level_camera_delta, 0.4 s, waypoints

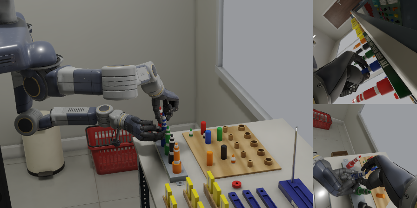R -6 779 1620, 0 100 -1, 58 1 81, 19, tips 15 30 124, 24 64 125, 6 64 125, -10 40 65, -21 39 58. L -8 835 1623, 100 5 8, -8 0 100, 12, tips 16 -33 124, 23 -61 125, 7 -61 125, -10 -43 56, -22 -41 51. Base. Camera 905, -2 41 91, 100 4 0

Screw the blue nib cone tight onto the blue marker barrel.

R503500500501440500501t500500500i500499500m500500500r500500500l500500501 L500500500500501501488t502482494i499510497m499509496r500501500l501500500 B500500500
